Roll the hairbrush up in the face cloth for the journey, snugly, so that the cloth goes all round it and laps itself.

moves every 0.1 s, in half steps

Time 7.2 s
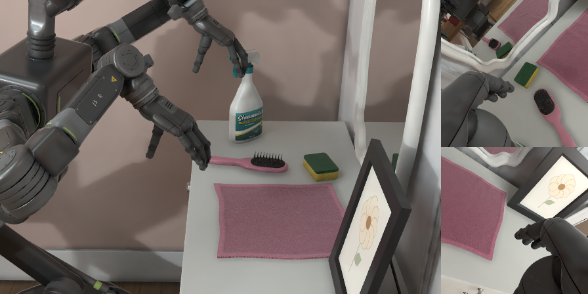C528 R478659538500600500598500478096t515488623i521606624m504606625r487607622l472604602e415639480 L500646627500600500402500522096t515512623i521394624m504394625r487393622l472396602e471623708

R498498501 L498498501
L497488490
L496474474
L495460456
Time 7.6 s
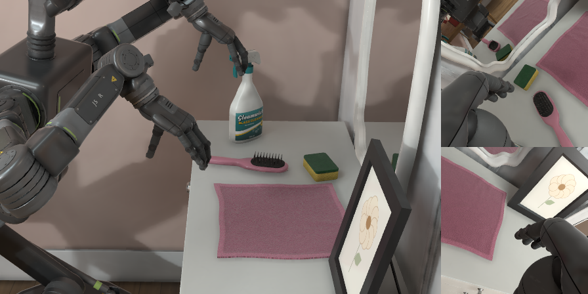C528 R478659538500600500598500478096t515488623i521606624m504606625r487607622l472604602e415639480 L500643624500600500402500522096t515512623i521394624m504394625r487393622l472396602e472621705

L494454445
L494452443
L495456447
L496468464
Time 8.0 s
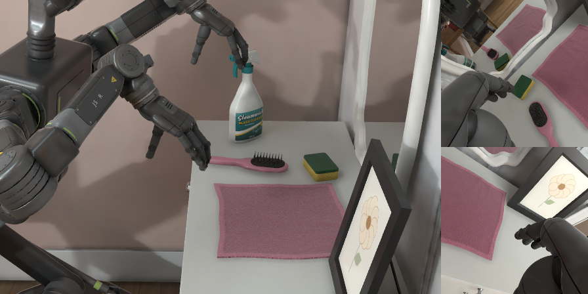C528 R478659537500600500598500478096t515488623i521606624m504606625r487607622l472604602e415639480 L499636614500600500402499522096t515512623i521394624m504394625r487393622l472396602e475614694

hold
hold
hold
L499498502
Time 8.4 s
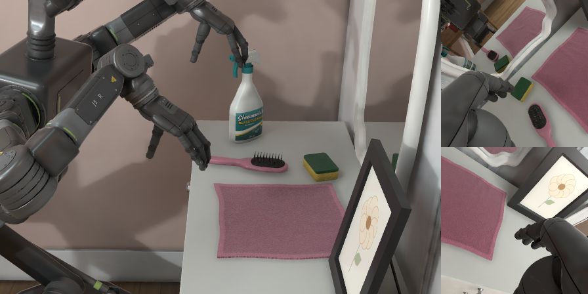C528 R478659537500600500598500478096t515488623i521606624m504606625r487607622l472604602e415639480 L499634612500600500402500522096t515512623i521394624m504394625r487393622l472396602e475613691

hold
B500500506
B499502521
B498503539
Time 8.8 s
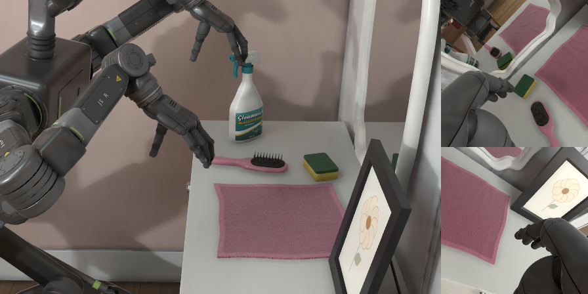C528 R481659541500600501598500482096t515488623i521606624m504606625r487607622l472604602e418639481 L499634616500600500402500518096t515512623i521394624m504394625r487393622l472396602e473613694

L498498507 B497504552
B497504555
B498504548
B498503535
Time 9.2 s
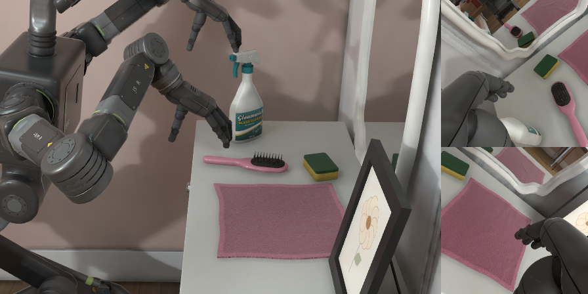C528 R489659560500600500600500497096t515488623i521606624m504606625r487607622l472604602e437639490 L496634637500600500400500503096t515512623i521394624m504394625r487393622l472396602e459613709

B499501516
hold
hold
hold
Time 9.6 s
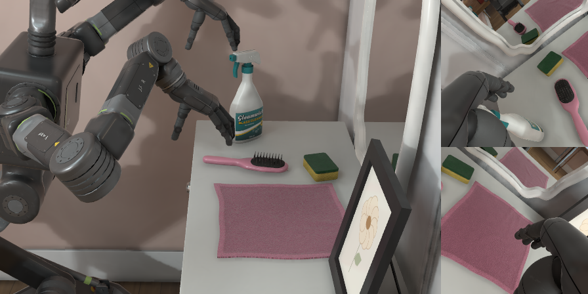C528 R490659561500600500600500499096t515488623i521606624m504606625r487607622l472604602e441639492 L495634638500600500400500501096t515512623i521394624m504394625r487393622l472396602e456613711

hold
hold
hold
hold
hold
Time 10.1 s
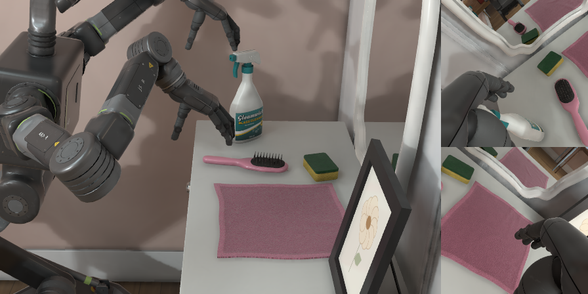C528 R490659561500600500600500499096t515488623i521606624m504606625r487607622l472604602e441639492 L495634638500600500400500501096t515512623i521394624m504394625r487393622l472396602e456613711

R512510523500484500500i500499500m500499500r500499500
R528524548500468500500t500502501i500498501m500498500r500498500l500499501
R544536571500452500500t500506502i500497501m500498500
R551542582500444500500t500502501i500498501m500498500r500498500
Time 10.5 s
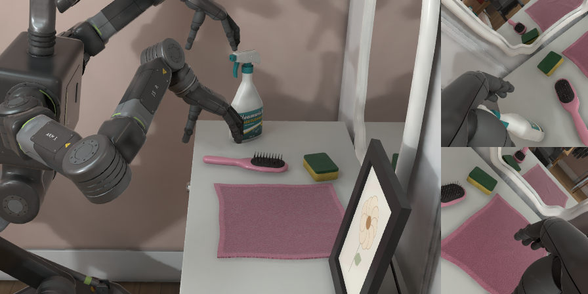C528 R497664571499600500598501522096t515491624i521603625m504605625r488605622l472603603e445641495 L495634638500600500400500501096t515512623i521394624m504394625r487393622l472396602e456613711

R555548590500438498500t500501500m500498500l500499501
R556548594500436498500t500501500i500499500m500497500r500498500
R555548592502436498500t500505501i500498500m500499500r500498500l500498501e552530554
R558548594502434498500t500503501i500499500m500498500
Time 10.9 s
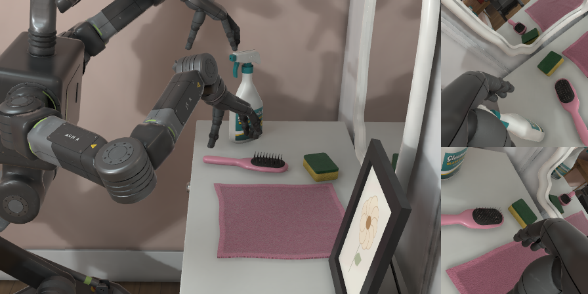C528 R508674589499600499579501562093t515494624i521601625m504602625r488602622l472600605e456648505 L495634638500600500400500501096t515512623i521394624m504394625r487393622l472396602e456613711

R557550592502434498500t500503501i500498500r500498500l500499500
R558548594502436500500t500509502i500495501m500496500r500497500l500499500
R557548592502436500500t500500499i500499500m500499500
R555546592502438498500t500506501i500496501m500497500r500497500
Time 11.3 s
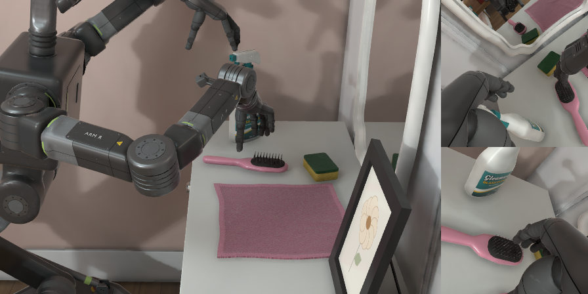C528 R520684608499600500544501590085t515499626i521598626m504599625r488599622l473596607e467655521 L495634638500600500400500501096t515512623i521394624m504394625r487393622l472396602e456613711

R551546582500442498500t500495498i500500499
R544544573500448498500t500499500i500499500l499503499
R530548554502462498500t500507500i500496500m500497500
R519548533502476498500t500501500i500499500m500499500
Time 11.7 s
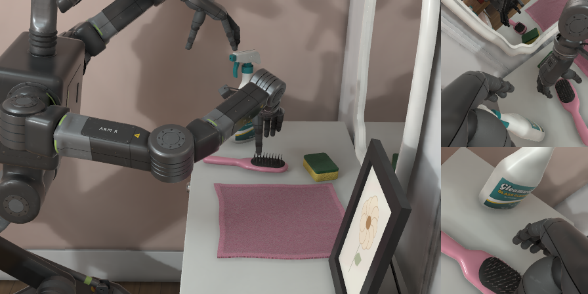C528 R528694621499600500514500599079t515501626i521595626m504596625r488598622l472598606e474659542 L495634639500600500400500501096t515512623i521394624m504394625r487393622l472396602e456613711

R507532511t500506500i500496500m500498500
R502510502500496498500t500494499i500503499m500501500
hold
hold
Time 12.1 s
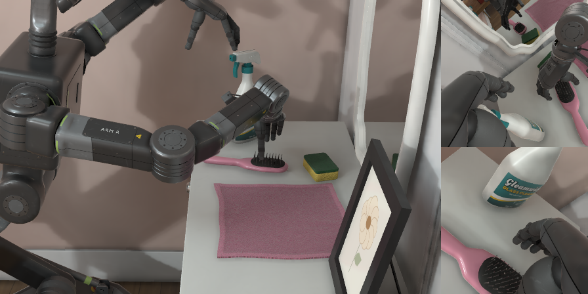C528 R529697622500600500511500599084t515498625i521596625m504597625r488598622l472598606e474661545 L495634638500600500400500501096t515512623i521394624m504394625r487393622l472396602e456613711

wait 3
R498496498
hold
R496496498
hold
R498498498
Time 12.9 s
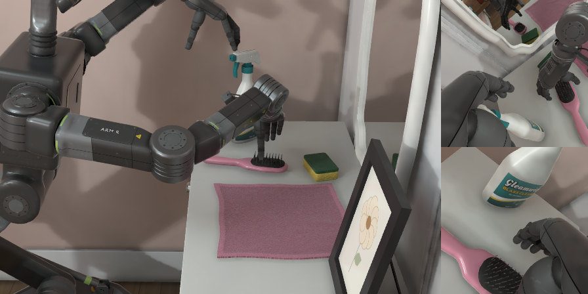C528 R529697622500600500511500599085t515497625i521597625m504597625r488598622l472598606e474661545 L495634638500600500400500501096t515512623i521394624m504394625r487393622l472396602e456613711

hold
R498510500
R496534502
R496552502500498500500
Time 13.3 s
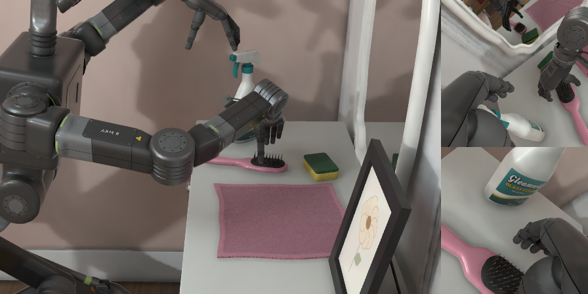C528 R529701622500600500511500599085t515497625i521597625m504597625r488598622l472598606e474663545 L495634638500600500400500501096t515512623i521394624m504394625r487393622l472396602e456613711

R496556502
R498548500
R498538498
R498524498
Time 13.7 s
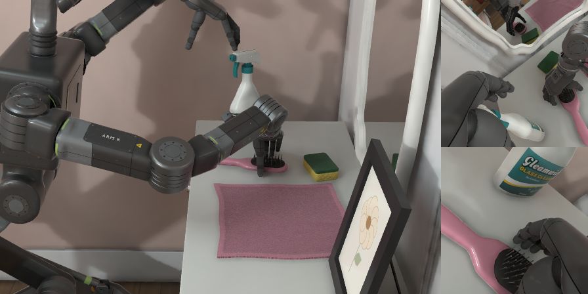C528 R529710622500600500510500599085t515497625i521597625m504597625r488598622l472598606e473669546 L495634638500600500400500501096t515512623i521394624m504394625r487393622l472396602e456613711

R498512498
Rt500504500i500493501m500495501r500494500l500495502
R498504498t500510500i500487501m500489501r500489500l500491504
R498502498t500511500i500487500m500487501r500488500l500491503
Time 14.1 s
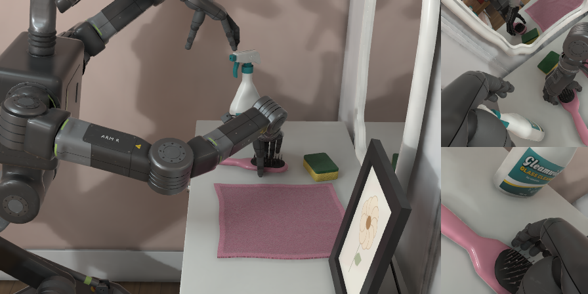C528 R529710623501600501510499599074t515501625i521588626m504592625r488590622l472592608e473669546 L495634638500600500400500501096t515512623i521394624m504394625r487393622l472396602e456613711

Rt500511500i500490500m500488500r500488500l500491502
Rt500511500i500490500m500488500r500488500l500489500
R498502496t500499500i500501500m500488500r500488500l500488500
R498500496t500501500i500500499m500501500r499500500l500498500
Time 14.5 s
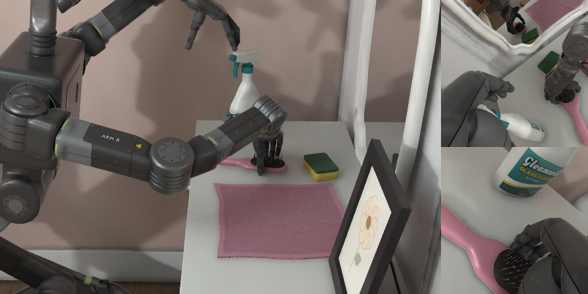C528 R529710623500600501510499599064t516503624i521583626m504582626r487578622l472578609e473669546 L495634638500600500400500501096t515512623i521394624m504394625r487393622l472396602e456613711

Rt499510500i500497500m500501500r500501500
Rt500521499i500493499m500500499r500503500
Rt500523498i500490499m500497499r501498500
Rm500495499
Rt500521498i500487499m500492499l500498500
Rt500521498
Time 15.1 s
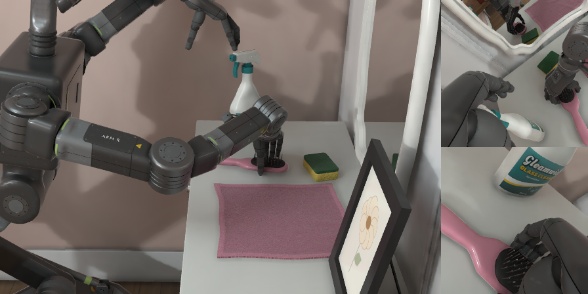C528 R529710622500600500510500599061t515507624i521583625m504584625r488581622l472580610e473669546 L495634638500600500400500501096t515512623i521394624m504394625r487393622l472396602e456613711

Rr500497499
hold
R496496498 L498500496r500502500l500501501
R496474498 L499512488500502500500t500495502i500503501m500502500
R497450492500504500500 L500528478500504500500t500498501i500502501r500502500
R501438468500518500500 L503542466500504498500t500495501i500503501r500503500l500502501
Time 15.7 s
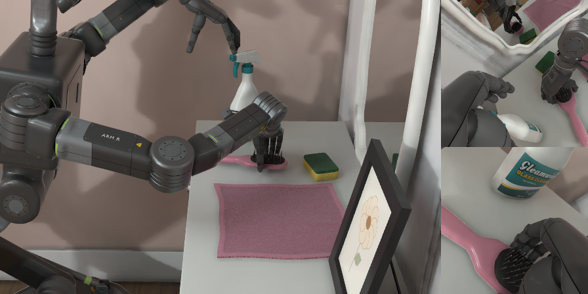C528 R528706622500600500511500599060t515507624i521583625m504584625r487581621l472580610e473667545 L496636636500600500400500503096t515509624i521396625m504395625r488395622l472397603e457614710

R503446438500534500500 L505552459500506498500t500483503i500510502m500506500r500506500l500504502
R505464411500548500500 L504560454500506498500t500496500i500504500m500505500r500504500l500502501
R506482395500556500500e468490400 L504564450500508498500t500498499i500500499m500505500r500505500l500502501
R507496389500560500500e460492403 L504566450500508498500t500502498m500505500r500505500l500504502
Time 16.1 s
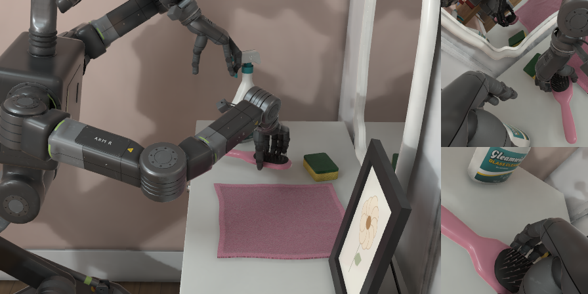C528 R530699606500600500540500592060t515507624i521583625m504584625r487581621l472580610e469664529 L497648628501600500400501507083t515501625i521406627m504401625r488401622l472400604e462618706

R507498391500560500500e459494415 L504566452500508498500t500498499i500498498m500505500r500505500l500505502
R507498391500562500500e456494421 L504566452500508498500t500496500i500503498m500505500r500505500l500505502
R506496393500562500500 L504566452500506498500t500494500m500505500r500505500l501506503
R508496393500562500500 L506564453500506498500i500506499m500505500r500505500
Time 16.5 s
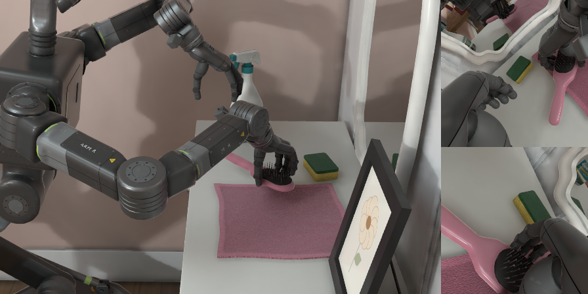C528 R532699585500600500574500568060t515507624i521582625m504584625r487581621l472580610e461663512 L498662618502600500401502512075t515498624i521408626m504407625r488407622l472406607e467624700

R508496393500560500500 L507562455498506498500t500494500m500505500r500505500l500506502e522528468
R508498393500560500500 L505558459498508498500i500505500m500505500r500505500l500504501e517522467
R506498399500558500500 L503552462500506498500t500495500i500505500m500505500r500505500l500504500e518524469
R505504409500552500500 L503546468500506498500i500505500m500505500r500504500e516526471
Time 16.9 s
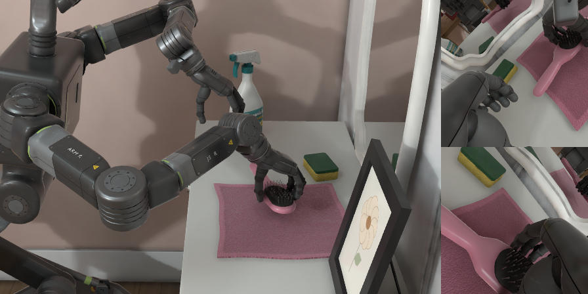C528 R533699563500600500595500532060t515507624i521582625m504584625r487581621l472580610e453662502 L500674609503600500401503517063t515492624i521414625m504413625r488414622l473413609e471628693

R504512423500544500500t499522498i499488499m500493500r501497500 L504540472t500491500m500502500r500504500l500503500
R502526452500528500500 L502534476498504498500t500498500m500502500r500502500
R500538476498514502500 L500528480t500496500i500503500m500502500r500502500l500502500
R500540494498506502500 L501522484500504498500t500489499i500508500m500505500
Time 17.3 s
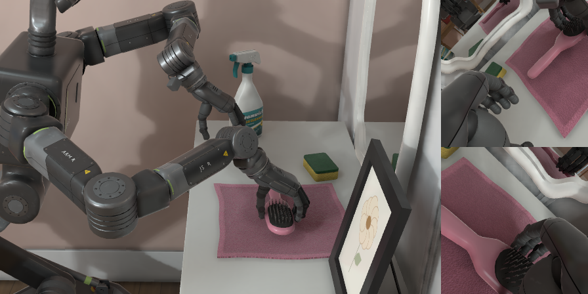C528 R534703552500600501599500511061t515507624i521583625m504584625r488582621l472580610e449663499 L501681604503600499402504519055t515487624i521417625m504416625r488417622l472415609e473633689

R498532500t500516499i500491499m500494499r500498500 L501516490t500499500i500501500m500501500
R498518502500500498500t500505500i500497500m500498500r500499500 L500508496t500503500i500499500m500501500
Rt500499500i500501500m500501500r500501500l500501500 L498502500
Rt500499500i500502500m500502500l500502500
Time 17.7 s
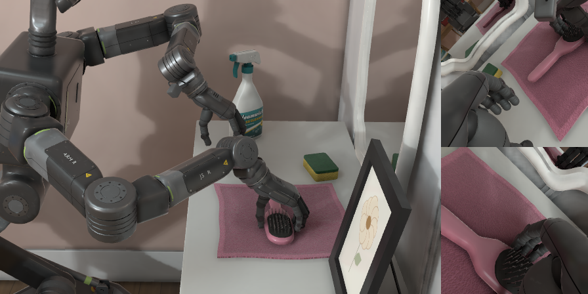C528 R534709551500600500600500510063t515506624i521583625m504584625r488582622l472580610e448665499 L501684602504600499402504520052t515486624i521419625m504418625r488418622l473416609e474634687

Rt500499500i500502500m500502500r500503500l500503500
Rt500499500i500503500m500503500r500503500l500503500
Rt500495500i500507500m500506500r500508500l500506500
Rt500494500i500508500m500507500r500509500l500512498
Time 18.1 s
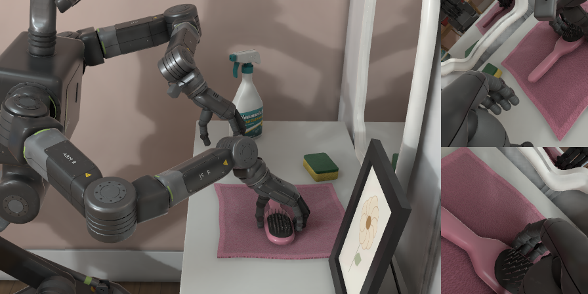C528 R534709551500600500600500510069t515503624i521587625m504588625r488586622l472584610e448665499 L501684602504600499402504520053t515487624i521419625m504419625r488418622l473416609e474634687

Rt500497500
hold
hold
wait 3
R498496504 L496496502
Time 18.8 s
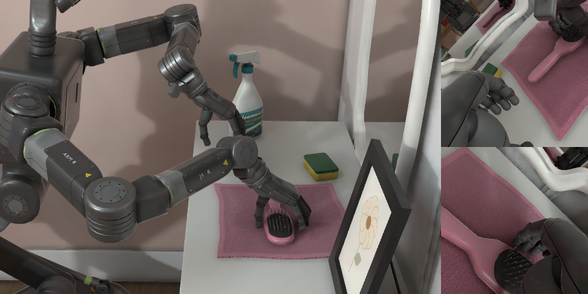C528 R534709551500600500600500510077t515500624i521593625m504593625r488593622l472594607e448665499 L501684602504600499402504520053t515487624i521419625m504419625r488418622l473416609e474634687

hold
R498496504 L496496502
hold
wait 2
R498472502 L500508496t500497500i500501500m500501500r500502500l500501500
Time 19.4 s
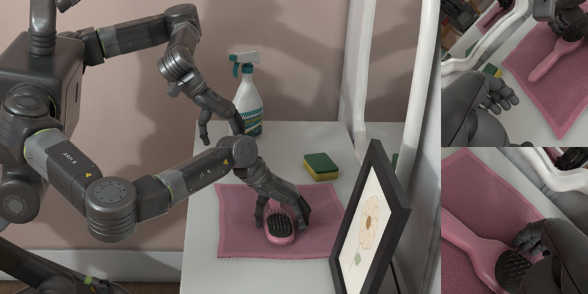C528 R534709552500600500600500510077t515500624i521593625m504593625r488593622l472594607e449665499 L501684602504600499402504520053t515487624i521419625m504419625r488418622l473416609e474634687

R494446500t500503500i500497500m500497500r500498500l500499501 L501520488500502500500t500492500i500504500m500502500r500503500l500503500
R479428490500498500500t500505501m500499500e489468483 L501532482500504500500t500499500i500501500m500501500r500503500
R458436473500494498500t500502500m500498500e467468466 L502538480500504498500t500491499i500506499m500504499r500504500l500504500
R436458455500490496500t500504500i500494500m500495500r500495500l500496501 L502542478498504498500t500501500i500502500m500502500r500502500
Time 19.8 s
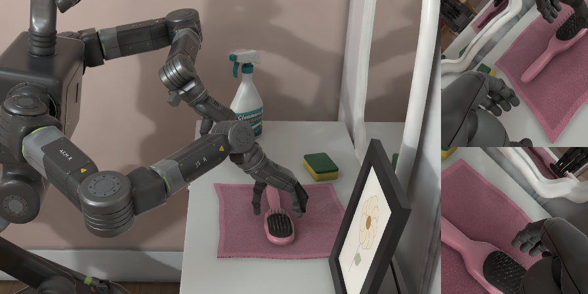C528 R531698550501600500599499511072t515504625i521590625m504592625r488591622l472591608e446660496 L502690599504600499403504522046t515482624i521422625m504421625r488421622l473420609e475637684

R417484444500486496500t500505499m500492500r500492500l500494501 L500542478498504498500t500497500i500502500r500503500l500503500
R411502439502486498500t500509500i500494500m500490500r500495500l500496500 L501542482t501490499i500506500m500503500
R411504441502486498500t500505500i500493500m500494500r500494500l500497499 L501540488500502500500t500501500i500501500m499500500e505518484
R418508446502486498500t500504500m500495500r500495500l499496498 L500536494m500502500
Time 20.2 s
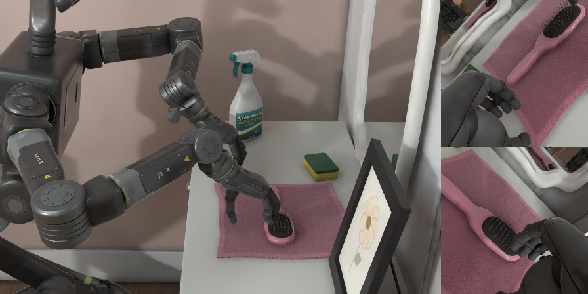C528 R515697538504600501598496520056t515511625i521583625m504582626r488584622l473583611e427658484 L502698594505600499403505524034t516475624i521427625m504423625r488424622l472422609e476642681

R428514454500488498500t500503500i500495500m500495500r500495500 L500534498t499507501
R449528468500492498500t500504500i500495500m500495500r500495500l499499499 L500530500
R471542482t500504500m500496500r500495500l500499500 L498526502
R487546493500498500500t500504500 L498520502
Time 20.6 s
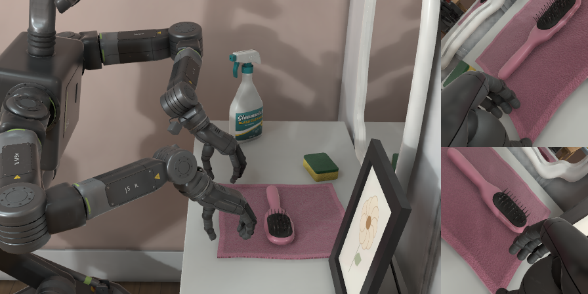C528 R504702530505600501596495527046t515515624i521576625m504576625r488578622l472579609e413656479 L502705594504600499403505524042t515482624i521425625m504424625r488424622l472422609e477646680

R496536498t500502500 L498516502
R498520500t501508499i500495499m500497499l500499500 L500508500
R498506502t500502500i500499500m500499500 L498502500
Ri500501500m500501500
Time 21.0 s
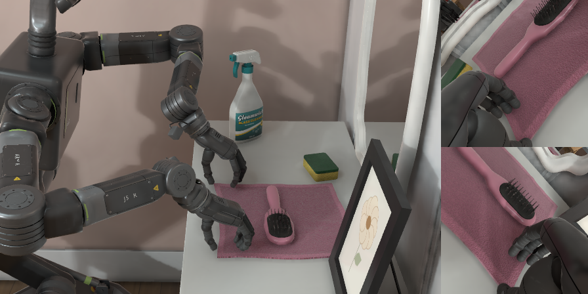C528 R503708530505600501596495527037t515521624i521573625m504574625r488576622l472578609e412657479 L502707594504600499403505524042t515482624i521425625m504424625r488424622l472422609e477648680

hold
Rm500501500
R500504502t500499500 L500500500
R500514504 L504502494
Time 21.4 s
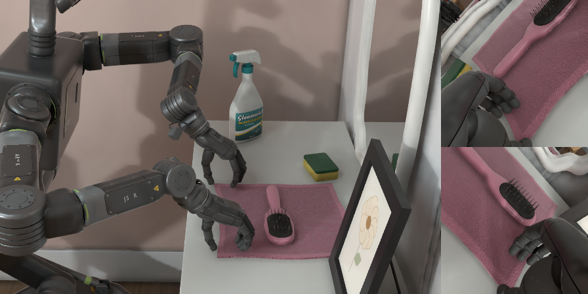C528 R504708530505600501596495527041t515519624i521575625m504575625r488576622l472578609e412657479 L502708593504600499403505524042t515482624i521425625m504424625r488424622l472422609e477648679

R500520504 L503510492
R500514504 L502520496
R498508502 L500522502500500498500
L500516502
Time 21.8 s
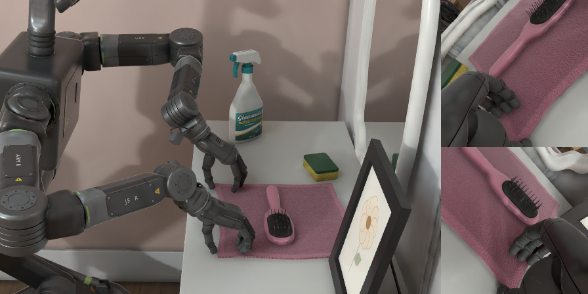C528 R504710530505600501596494527042t515518624i521575625m504575625r488576622l472578609e413658479 L503710592505600498403505525042t515482624i521425625m504425625r488424622l472422609e477650678

Rr500496500l500496500 Lt500498500r500505500l500504500
R500506500t501508499i500497500m500498500r500495500l500494500 L502510502t501490499i500504500m500502500r500506500l500505500
R502506502t502516497i500492499m500496499 L502506502t502482497i500508499m500504499
Rt502522495i500489498m500494498 L504506502t502477495i500511498m500506499
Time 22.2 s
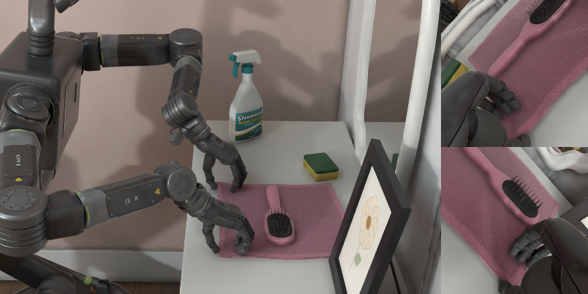C528 R504710530505600501596495527029t516528623i521571625m504573625r488571622l472572609e413658479 L503710592505600499403505525028t516472623i521429625m504427624r488430622l472427609e477650678

R502504502t502519495i500490498m500494498r500497500l500498500 L504504502t502480495i500510498m500506499r500502500l500503500
R498502502t501512497i500491498m500494499r500496500l500496500 Lt501489497i500509499m500505500r500504500l500504500
R498502502i500493499m500495500r500495500l500496500 L498502504t500494499i500507499m500505500r500505500l500505500
Rt500504500m500496501r500496500l500496500 Lt500496499i500507499m500505500r500505500l500505500
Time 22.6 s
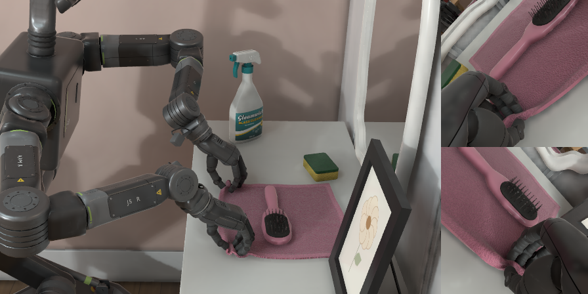C528 R505711531506600501596494527007t517542619i521563623m504566623r488566622l472568609e414658479 L504711592506600499403506525007t517457620i521437624m504434624r488434622l472432609e477650678

R500504500t500504499i499494499m500496500r500496500l500496500 Lt500495499i500507498r500504500l500505500
Rt500505499i499494499m500496500r500496500l500496500 L500504502t500495499i500507499m500504500r500504500l500504500
R498504500i500493499m500496500r500496500l500496500 Lt500494498i499507498l500503500
R498504500t500506498i500494499 Li499508498m500504499r500503500l500503500
